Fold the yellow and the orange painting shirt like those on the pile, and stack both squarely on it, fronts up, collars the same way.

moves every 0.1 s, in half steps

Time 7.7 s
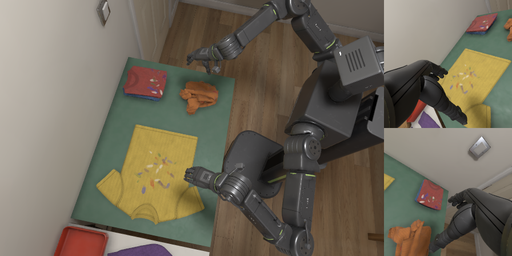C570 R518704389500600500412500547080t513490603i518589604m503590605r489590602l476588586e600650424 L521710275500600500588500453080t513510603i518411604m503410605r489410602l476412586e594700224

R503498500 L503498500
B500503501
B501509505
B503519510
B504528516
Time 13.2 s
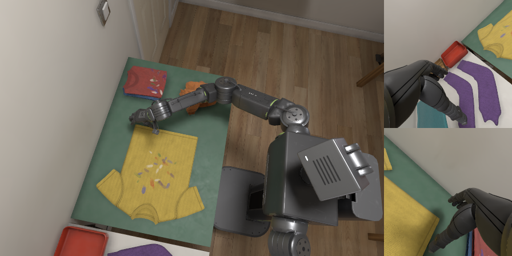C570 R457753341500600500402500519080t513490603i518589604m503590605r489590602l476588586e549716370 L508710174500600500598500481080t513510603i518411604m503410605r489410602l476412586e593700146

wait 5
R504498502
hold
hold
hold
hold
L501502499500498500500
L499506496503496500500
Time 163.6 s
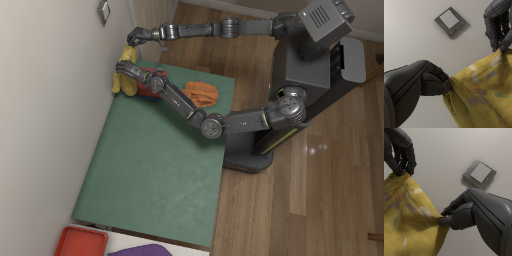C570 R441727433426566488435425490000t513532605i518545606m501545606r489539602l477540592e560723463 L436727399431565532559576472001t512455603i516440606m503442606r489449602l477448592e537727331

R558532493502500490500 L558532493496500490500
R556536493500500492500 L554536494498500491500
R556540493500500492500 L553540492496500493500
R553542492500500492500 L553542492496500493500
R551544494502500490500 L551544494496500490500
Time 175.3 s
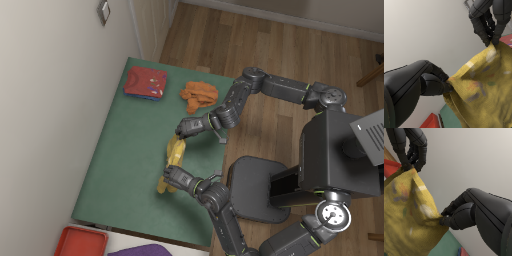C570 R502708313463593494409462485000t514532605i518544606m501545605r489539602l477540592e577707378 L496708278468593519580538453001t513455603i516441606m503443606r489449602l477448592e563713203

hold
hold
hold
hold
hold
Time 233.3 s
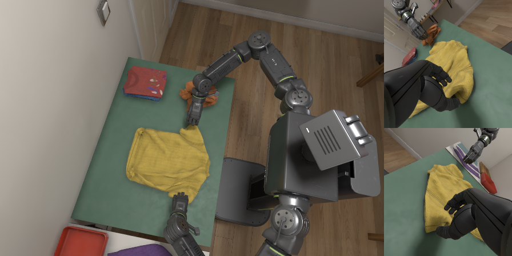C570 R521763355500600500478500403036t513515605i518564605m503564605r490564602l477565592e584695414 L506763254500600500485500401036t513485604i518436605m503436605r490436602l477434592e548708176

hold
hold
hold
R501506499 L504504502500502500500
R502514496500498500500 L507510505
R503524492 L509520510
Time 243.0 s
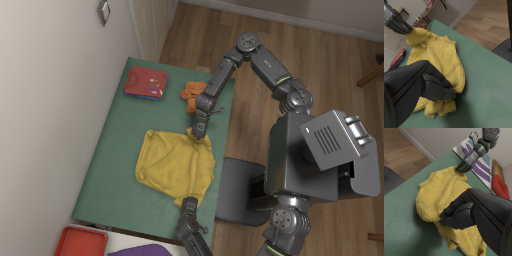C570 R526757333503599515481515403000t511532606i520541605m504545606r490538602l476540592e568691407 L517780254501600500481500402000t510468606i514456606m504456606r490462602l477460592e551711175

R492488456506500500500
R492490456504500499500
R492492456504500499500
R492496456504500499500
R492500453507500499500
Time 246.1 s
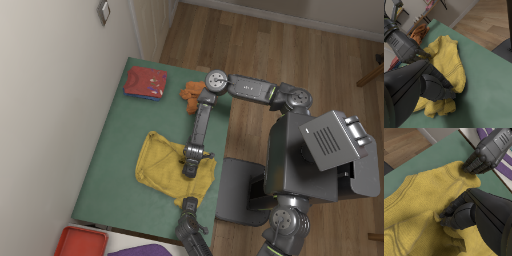C570 R518778296506594533482534408000t511532606i520540605m504545606r490538602l476540592e538701369 L517780254501600500481500402000t510468606i514456606m504456606r490462602l477460592e551712175

hold
Rm500493497
R503500500t503515494i498497498m500499498r499506501l499505501
R501502499t502498499i499509501m499509500r499513501l499515501
R502504496499500501500t502487499i499517501m500513500r500520500l500520500
R500506494497500500500t503484499i500521500m500515500r500514499l501515499
R500506492496500501500i499516499m500509500r501507499l501507499
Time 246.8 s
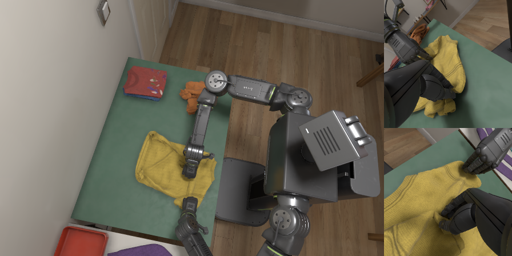C570 R518779295506594533482533407018t513524605i518553606m503557605r489556603l476558592e538702369 L517780254501600500481500402000t510468606i514456606m504456606r490462602l477460592e551712175

R500504492t500494500i499508499r500506500l501505499
R500502492496500501500i499502500
R499500490i500499500
R499500487496500501500
R499500482
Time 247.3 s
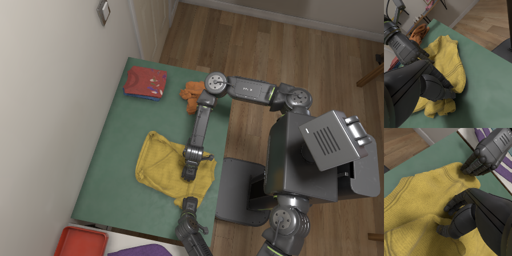C570 R517779293506595530482531407030t513517605i518561606m503560605r489561603l477563591e538703368 L517780254501600500481500402000t510468606i514456606m504456606r490462602l477460592e551712175

R498500477496500501500
R497498473
R496498471496500501500e493500477
R497498470
R497498473496500501500
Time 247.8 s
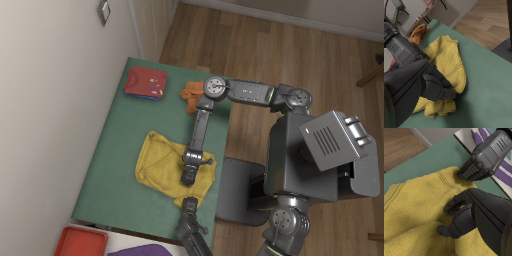C570 R516779287505596528482528406030t513517605i518560606m503561605r489561603l477563591e537704364 L517780254501600500481500402000t510468606i514456606m504456606r490462602l477460592e551711175

R498498474496500501500
R497498479496500501500
R499498484496500501500
R499496490494500503500
R500486497491500502500
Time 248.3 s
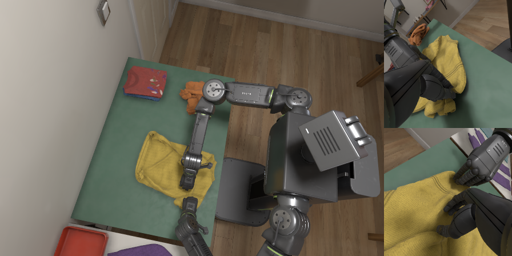C570 R515779283505597525482525405030t513517605i518560606m503561605r489561603l477563591e536705361 L517780254501600500481500402000t510468606i514456606m504456606r490462602l477460592e551712175

R500474503490500501500
R500458511489502502500
R498444515487502504500
R496434520484502504500
R493430522484504504500
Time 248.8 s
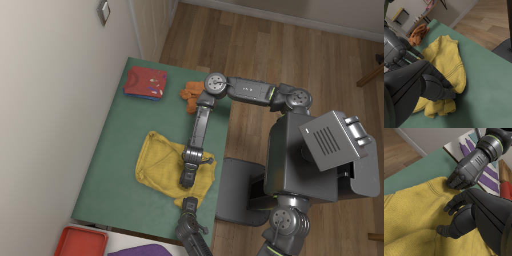C570 R514771284503599516480517403030t513517605i518560606m503561605r489561603l477563591e537702368 L517780254501600500481500402000t510468606i514456606m504456606r490462602l477460592e551712175

R492436524486504502500
R492448527489504502500e513476537
R487464533490506501500
R480476543493510501500
R471484557493516501500
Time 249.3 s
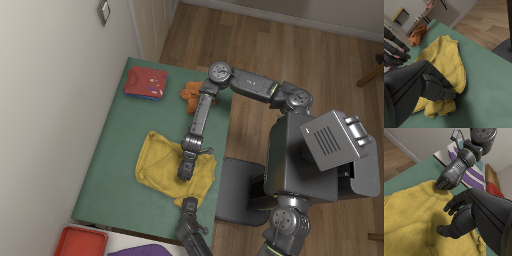C570 R511760290502600508476508403030t513517605i518560606m503561605r489561603l477563591e541698377 L517780254501600500481500402000t510468606i514456606m504456606r490462602l477460592e551711175

R462486571494520503500
R452488584494526503500
R445488594496528501500
R439490602496532501500
R435490606497534503500e533488545
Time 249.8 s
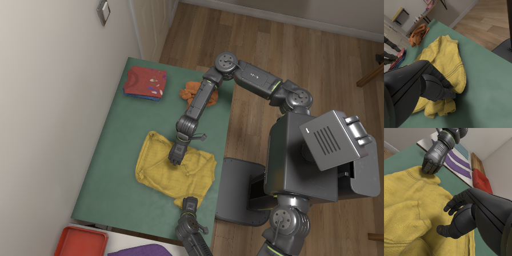C570 R501758307502600503459504409030t513517605i518560606m503561605r489561603l477563591e548697388 L517780254501600500481500402000t510468606i514456606m504456606r490462602l477460592e551711175

R434492609497534503500
R435492606497534503500
R439492602497532503500
R441494595499530501500
R448494586500528503500
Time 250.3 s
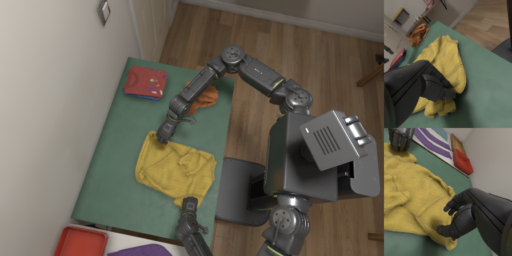C570 R487757329501600500438501421030t513517605i518560606m503561605r489561603l477563591e554696396 L517780254500600500481500402000t510468606i514456606m504456606r490462602l477460592e551711175

R456496573500524503500
R468496554500518503500
R479498536499512501500
R489498521
R497498508500504500500
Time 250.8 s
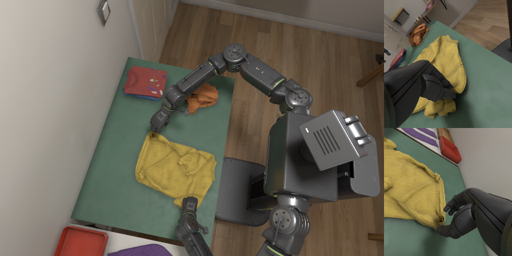C570 R480756340500600499429500430030t513517605i518560606m503561605r489561603l477563591e556697397 L517780254501600500481500402000t510468606i514456606m504456606r490462602l477460592e551711175

hold
hold
hold
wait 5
L501494501
L501488501
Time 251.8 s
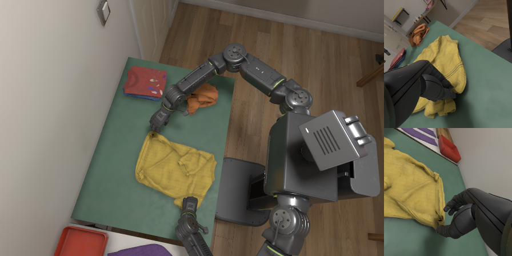C570 R479756340500600500428500430030t513517605i518560606m503561605r489561603l477563591e556697397 L517780254501600500481500402000t510468606i514456606m504456606r490462602l477460592e551711175

L501480504501500501500
L503472506503500500500
L501464507506500500500
L502460509
L501460510507500499500
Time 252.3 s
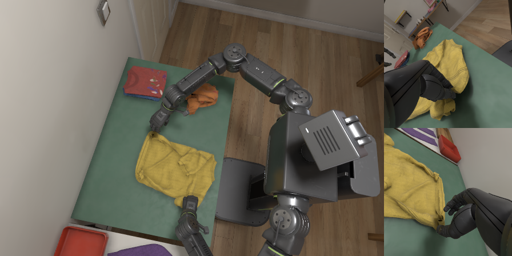C570 R480756340500600500428500430030t513517605i518560606m503561605r489561603l477563591e556697397 L517774255500600502481502402000t510468606i514456606m504456606r490462602l477460592e551709174

L502464511
L504466513507500499500
L504468516507500499500
L503468519509500498500
L503468524509500498500
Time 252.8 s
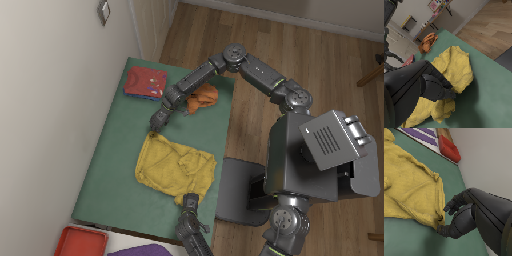C570 R480756340500600500428500430030t513517605i518560606m503561605r489561603l477563591e556697397 L517767258501600507481507402000t510468606i514456606m504456606r490462602l477460592e551708174

L504468529511500498500
L506472533511500498500
L507476534511500498500
L507482534511500498500
L507486534511500498500
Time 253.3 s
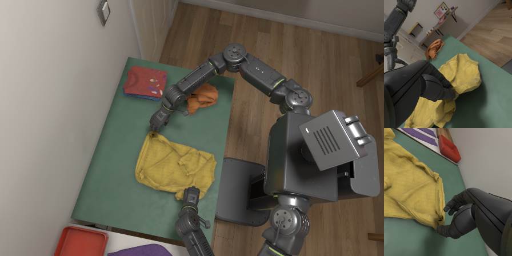C570 R480756340500600500428500430030t513517605i518560606m503561605r489561603l477563591e556697397 L518761265503599515482515403000t510468606i514456606m504456606r490462602l477460592e549709175

L507490534511500498500
L507492537513500499500
L507492537513500499500
L507494540513500499500
L507494540511500498500
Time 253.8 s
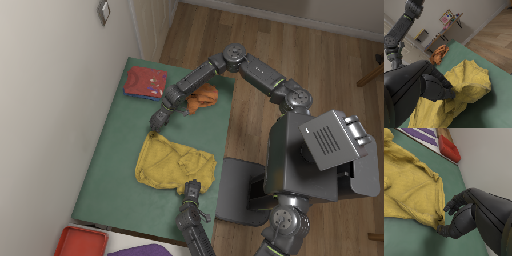C570 R480756340500600500428500430030t513517605i518560606m503561605r489561603l477563591e556697397 L519760273505597524482524405000t510468606i514456606m504456606r490462602l477460592e547713178

L508496541511500498500
L508498541511500498500
L508500541514500498500
L507504543514500498500
L508510544514500498500
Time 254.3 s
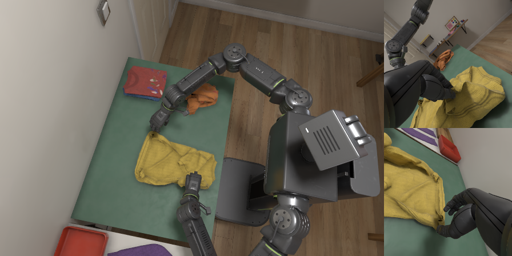C570 R480756340500600500428500430030t513517605i518560606m503561605r489561603l477563591e556697397 L521760282507594532482533407000t510468606i514456606m504456606r490462602l477460592e545718182

L509516546514500498500
L509522546517500498500e492532527
L508524544517500498500e493532528
L508526541514500498500e497534527
L508526536514500498500
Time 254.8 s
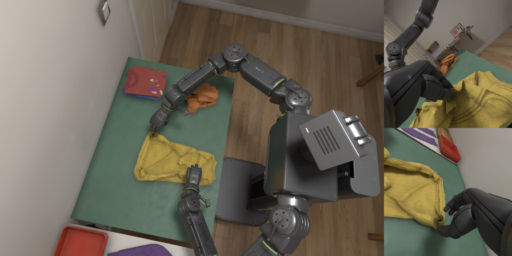C570 R479756340500600500428500430030t513517605i518560606m503561605r489561603l477563591e556696397 L522764292509590543483544412000t510468606i514456606m504456606r490462602l477460592e543724187

L507528531513500499500
R501498499 L507530529511500498500
L507534526511500498500
L507536523511500498500
L506534522510498499500
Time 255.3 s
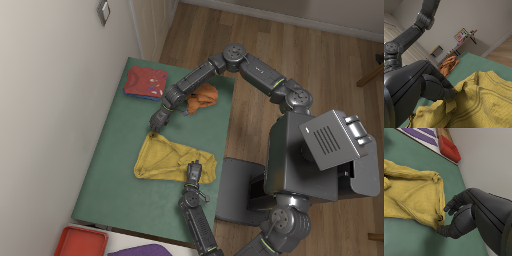C570 R479756340500600500428500430030t513517605i518560606m503561605r489561603l477563591e556696397 L523771298510586551483552416000t510468606i514456606m504456606r490462602l477460592e545732192

L506532519508498500500
L505526514507500499500
L504520510
hold
hold
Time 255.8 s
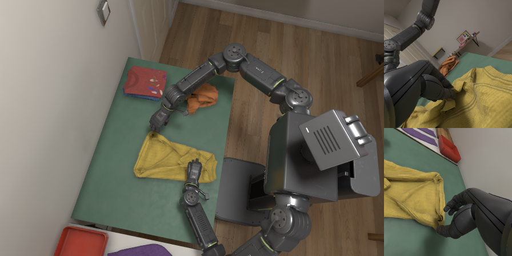C570 R479756340500600500428500430030t513517605i518560606m503561605r489561603l477563591e556696397 L524776302511583555484556419000t510468606i514456606m504456606r490462602l477460592e548738196

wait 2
L503500500t504478492i502513495m500504498r500498500l499498500
Lt503492497i503502499m500496499r500493500l497490501
L501502501497500500500t503509498i502487500m500489499r498480501l498478501
L503502503496500501500t502515499i502483500m500487500r499479501l500479500
L501504504494500503500t501518499i501482499m500486500r500484500l501487499
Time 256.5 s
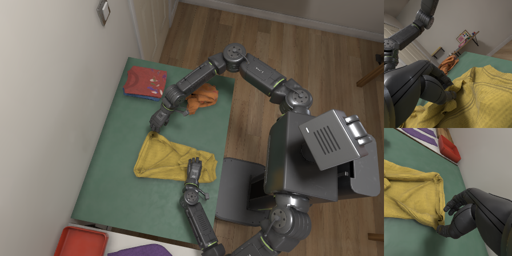C570 R479756340500600500428500430030t513517605i518560606m503561605r489561603l477563591e556696397 L524777302511584554484555418014t513474605i517447606m504447605r488446603l475442593e547737196

L503502506494500503500t500510499i501490499m500491500l502495499
L503502506493500501500t500503500i500497500m500496500l501498499
L503500506491500502500
L502500509491500502500i500501500
L505500512491500502500l500499500
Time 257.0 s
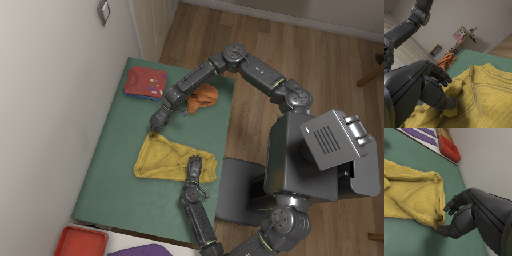C570 R479756340500600500428500430030t513517605i518560606m503561605r489561603l477563591e556696397 L524778303510587549483550415032t513483605i518438606m504438605r489438602l477437592e545736197

L506498519493500501500
L506498524493498501500e475492517
L507498529491498502500
L509496530491500502500
L509496530490500501500
